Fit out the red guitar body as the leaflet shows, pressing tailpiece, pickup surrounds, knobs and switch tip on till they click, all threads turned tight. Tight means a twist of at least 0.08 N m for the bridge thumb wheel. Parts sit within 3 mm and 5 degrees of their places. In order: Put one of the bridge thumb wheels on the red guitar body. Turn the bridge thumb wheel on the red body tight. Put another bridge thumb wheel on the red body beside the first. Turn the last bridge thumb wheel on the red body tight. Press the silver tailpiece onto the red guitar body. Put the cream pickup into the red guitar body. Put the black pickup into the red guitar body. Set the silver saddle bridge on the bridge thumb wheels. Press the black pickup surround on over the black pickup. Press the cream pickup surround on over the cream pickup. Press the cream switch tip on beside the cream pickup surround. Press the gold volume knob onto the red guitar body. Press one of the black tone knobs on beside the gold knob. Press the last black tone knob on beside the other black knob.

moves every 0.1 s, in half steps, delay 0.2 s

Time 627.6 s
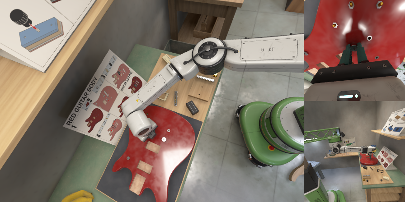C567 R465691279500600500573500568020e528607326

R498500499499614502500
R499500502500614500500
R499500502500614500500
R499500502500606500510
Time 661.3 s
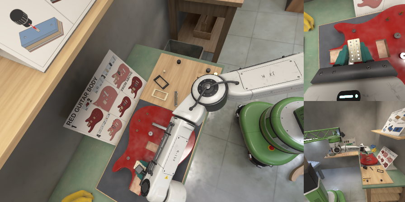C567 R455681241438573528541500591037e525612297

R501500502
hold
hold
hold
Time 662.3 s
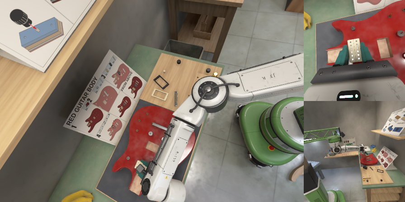C567 R455684241438573528541500591037e525612295

R500508500
R500508500
R499510502
R499508502
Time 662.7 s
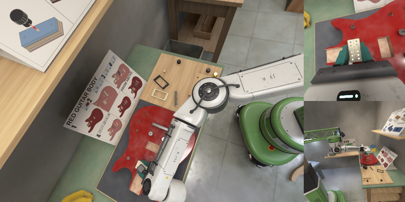C567 R455686241438573528541500591037e526613295

R499508502
R499508502
R500510500
R498508499
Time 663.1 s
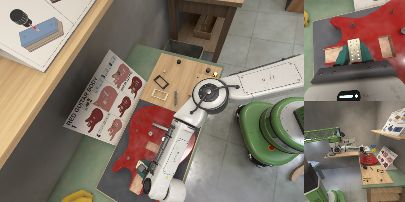C567 R455688241438574527541500591037e526614294

hold
hold
R499500502500500500510
hold
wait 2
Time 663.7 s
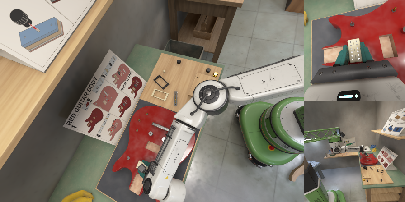C567 R455689241438574528541500591037e526615294

hold
hold
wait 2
R500498500
R500494500
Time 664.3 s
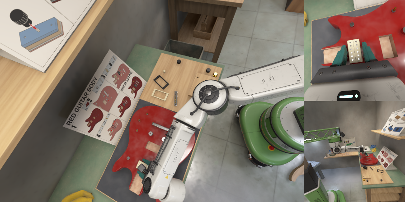C567 R455689241438574528541500591047e526615294

R500474500
R503450503500500500505
R514426517500504500500
R529420536498510499500
R553448566498518499500
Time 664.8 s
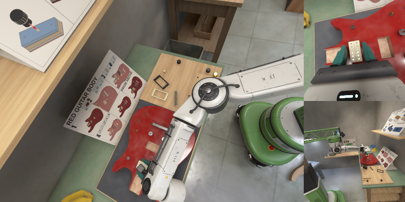C567 R455684241438574528541500591047e525612296

R573484591499524498500
R584502603499526498500
R586504603499528498500e511486583
R586506603499528498500e510470576
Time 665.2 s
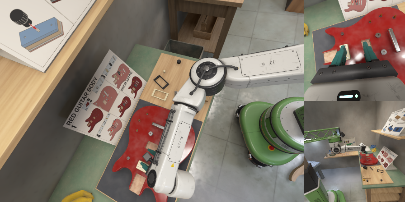C567 R466673254442574533551501586052e525607310

R586506603499528496500e512466571
R587508606499528496500e517468574
R588506604497528495500e521468569
R588506604497528495500e528478573
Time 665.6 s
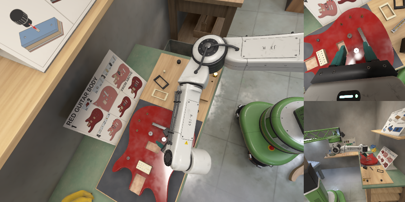C567 R484674275450576542566502575052e527602327

R586506603499528496500e529470571
R588508604499528498500e535476571
R585510599499528498500e541490571
R573530585499524496500
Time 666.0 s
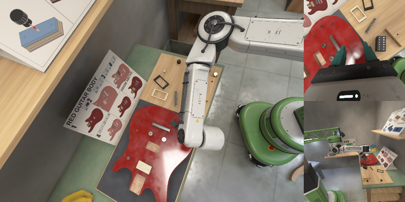C567 R502676297461577550579501561052e533596343

R554548562499518496500
R531552535499510498500
R512544514500504500500
R503526503
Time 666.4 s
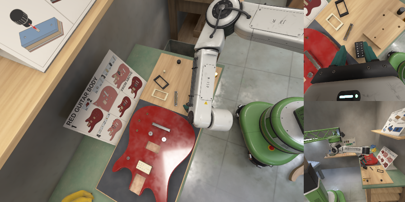C567 R517681314471579554588500547052e541598356

R502510501
hold
R500500500
hold
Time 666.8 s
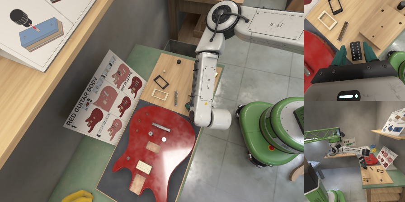C567 R519688316472579555589500546052e542602356

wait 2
R500520500
R500538500
R500542500
R501534498500500500460
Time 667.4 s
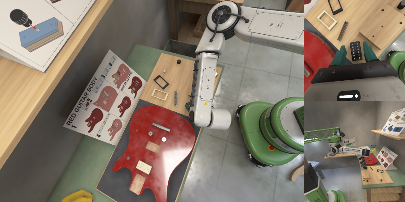C567 R519689316472579555589500546052e542603356

R500520500500500500460
R502508501500500500460
hold
hold
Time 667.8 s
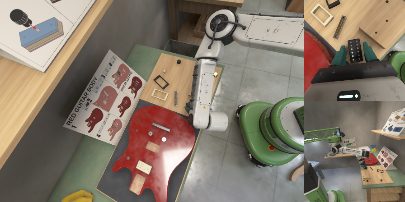C567 R519697316472579555589500545052e542608354

R500498500500500500460
R500498500500500500462
hold
hold
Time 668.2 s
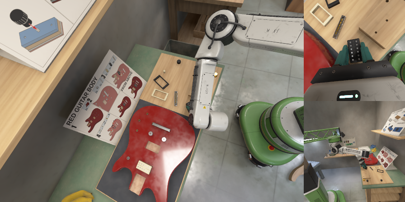C567 R519697316472579555589500545038e542608354

hold
R500474500
R500446500
R497416495500498500500
R487402488500494500500
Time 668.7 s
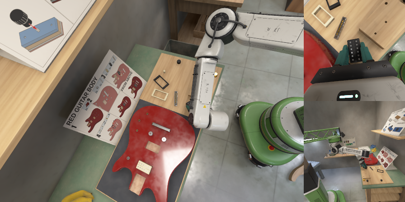C567 R519693316472579555589500545037e542607355

R461412463500486500500
R433436438500478500500
R416464418500470500500
R408484412500466500500
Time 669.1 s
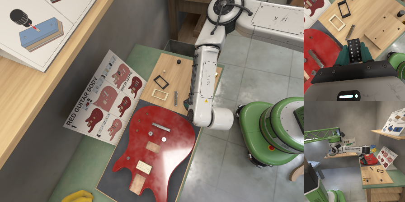C567 R513675311468579553585500552037e541595356

R407494407499466502500
R407494407499466502500
R407494407499464502500
R405494407500464500500e473494436
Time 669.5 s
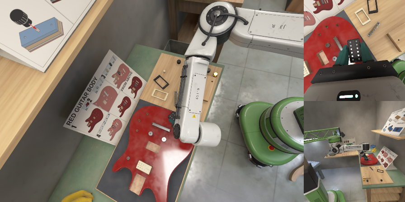C567 R494672292457579544571500570037e532591342

R407496407500464500500e476494432
R410502410499466502500
R431528431498474501500
R455554455498482501500
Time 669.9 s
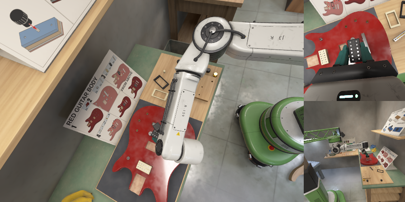C567 R474671272447579532551499586037e526590328

R477558479499490502500
R494548492
R500528500
hold
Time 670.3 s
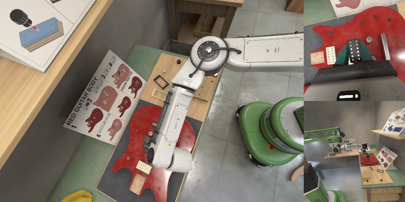C567 R465681264444579525541500591037e524596319

hold
hold
hold
R500500500
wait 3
R502500501
R502504501
R502508501
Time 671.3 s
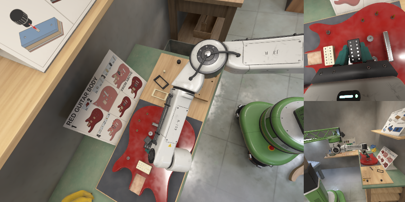C567 R465683264444579525541500591037e524599318

R500510500
R500510500
R502508501
R502508501
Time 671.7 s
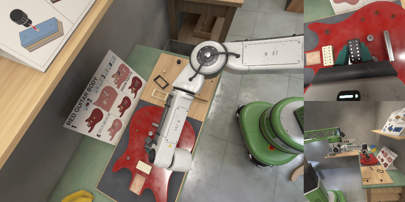C567 R465685264444579525541500591037e525600318

R500510500
R500508500
R500508500
R500508500
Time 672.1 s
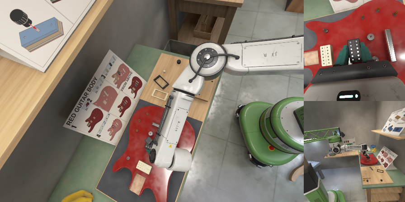C567 R465687264444579525541500591037e525601317

R500508500
R501506502
hold
R500500500
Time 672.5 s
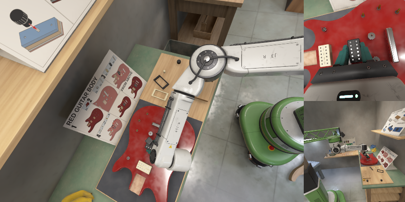C567 R465689264444579525541500591037e525602317

hold
hold
R500500500500500500510
hold
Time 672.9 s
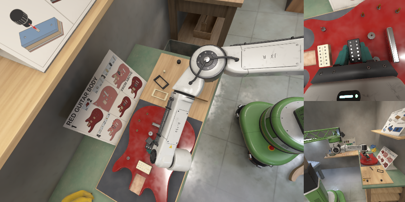C567 R465690264444579525541500591037e525603317

hold
hold
hold
hold
hold
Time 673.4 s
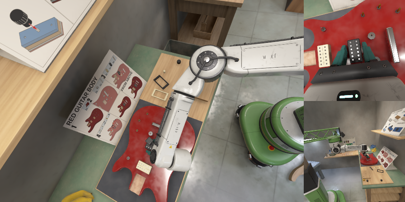C567 R465690264444579525541500591047e525603316

hold
R500474500
R500452500
R500460500e503498518
Re511540524
Re518564524
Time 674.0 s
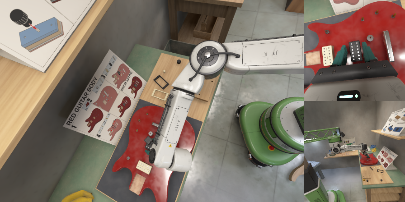C567 R465683264443578525541500591047e525600318

Re519562520
Re522564517
Re523564513
Re524562509
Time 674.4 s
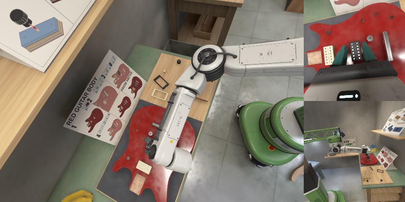C567 R465683264444579525541500591047e528610322

R502482507500494500483
R507446519500484500500
R512432535499470502500
R522462551499456502500
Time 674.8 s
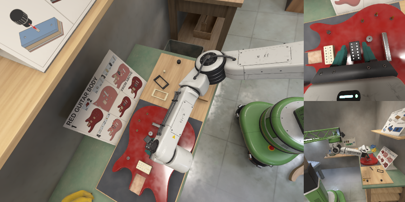C567 R466680265443579523538500592047e532621325

R528494561500446500500
R531504564500442500500
R532504566500442500500
R532504566498442499500
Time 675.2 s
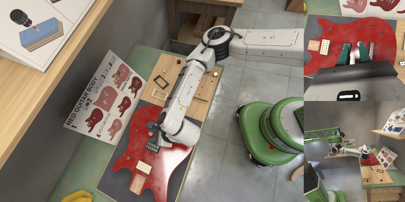C567 R470674276438578503506500600030e539615346

R532506566498442499500e583480592
R535506565498440499500e578470580
R533504562500444500500
R528502554498452499500e543440546
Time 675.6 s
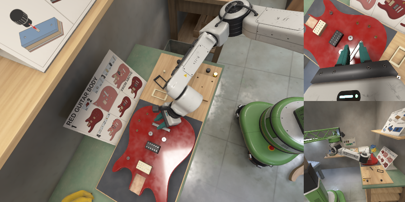C567 R477675289442578477464500593030e555611367

R524502547498458499500e532446533
R521502548499462502500e539480529
R523504549499462502500e555538525
R525504547498460499500e565576520
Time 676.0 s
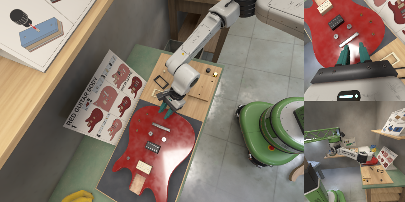C567 R484675300453578459434500576030e565600378

R528502552498456499500e559574512
R534504560499448502500e546556506
R538504568499442502500e531540501
R539506570499440502500
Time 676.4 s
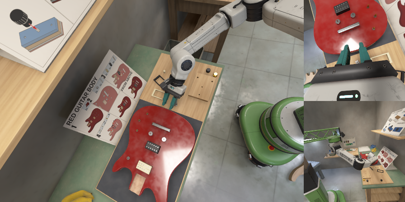C567 R489676311468578446415501553030e578611382

R535522563500448500500
R527552548502458501500
R516566530502472501500
R509560513
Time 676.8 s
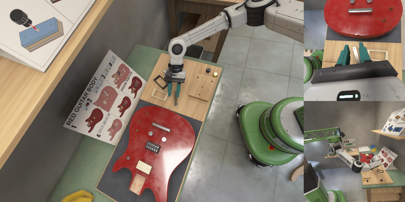C567 R497679325490577437401500516030e582617382

R503540503
R500518500
hold
R500500500
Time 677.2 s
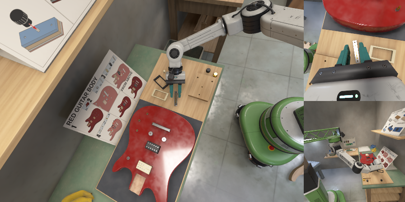C567 R499690328495577437400500507030e580623379

hold
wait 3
R500514500
R501530498
R501540498
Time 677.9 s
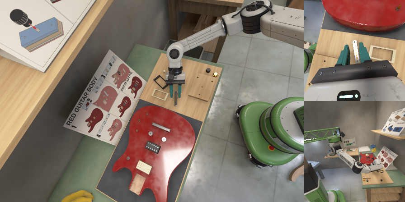C567 R499690328495578437400500508030e580624379

R502540501500498500500
R502536501
R501526498500500500470
R500514500
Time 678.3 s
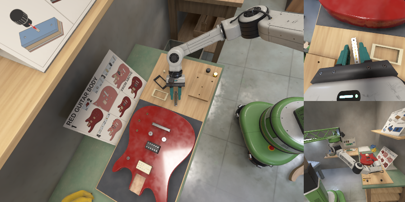C567 R499699328496577437400500507030e579628376

hold
hold
hold
hold
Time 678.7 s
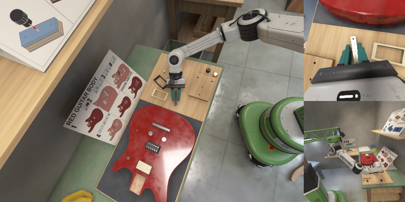C567 R499701328496577437400500507018e579630375

hold
hold
R500472500
R500444500
R499412498500504500500
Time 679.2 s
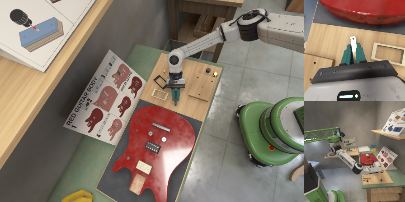C567 R499701328496577437400500507015e579630375

R495398490500510500500
R483412472500526500500
R473440452498544499500
R469468445498556499500
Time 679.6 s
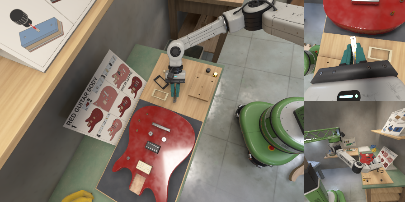C567 R498683326492578438401500513015e581621380

R469486445500558500500
R469496445500556500500
R470498447499554502500e456436499
R474496455499550502500e442418493
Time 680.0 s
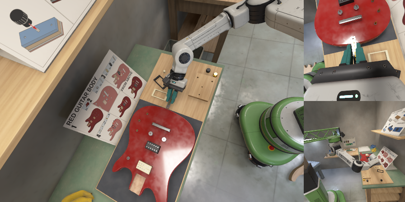C567 R491677315469578446413500550015e582615383

R479496460500542500500e438428483
R480496463498538499500e454472480
R480498463498542499500e463510476
R478498462501546498500e466534473
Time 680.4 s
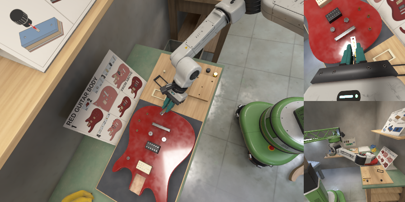C567 R486677305452578459435500576015e572601381

R475496459501548498500e461548463
R473496456500552500500e454558451
R473496452502558501500e444560437
R473496450502560501500e433552424
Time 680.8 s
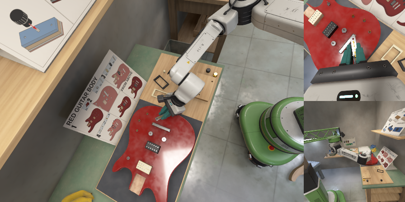C567 R481676297442578476463501593015e564607376

R476496449502560501500
R478496449500560500500
R480500450500560500500
R482512455501554498500
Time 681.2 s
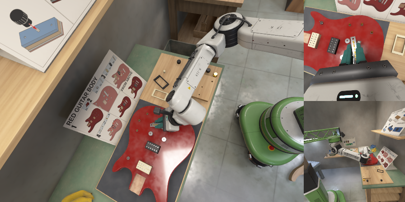C567 R475675286437577502504501600015e551617361

R486524462502544499500e451508412
R494534479502526499500e471500445
R498534491e486494477
R502522499e493490494
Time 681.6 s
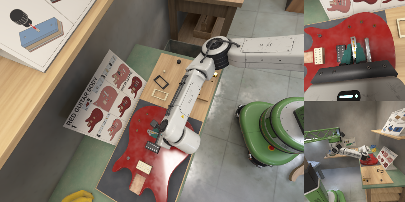C567 R471678277442578524539500592015e539622340

Re494488498
R500500500
hold
hold
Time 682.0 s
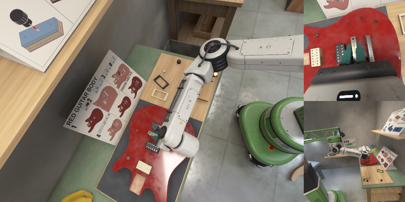C567 R471682277442578526540500592015e536621337

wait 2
R500500500
R500506500
R502510501
R502510501
R500508500
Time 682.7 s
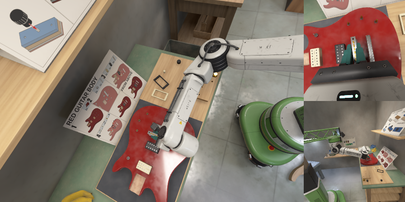C567 R471683277443578526540500592015e536621337

R500508500
R500510500
R500510500
R502508501
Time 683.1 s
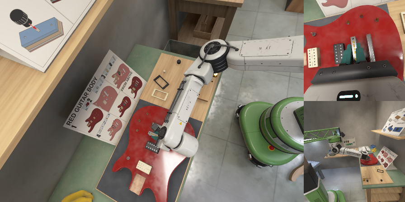C567 R471685277443578526540500592015e537622337

R502504501
hold
hold
R500500500498502499510
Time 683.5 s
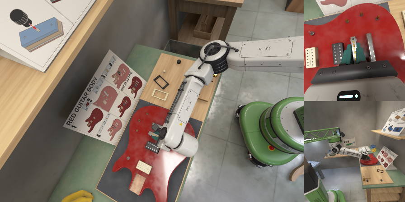C567 R471687277442578526540500592015e537623337

hold
R500500500500500500500
hold
R500500500
hold
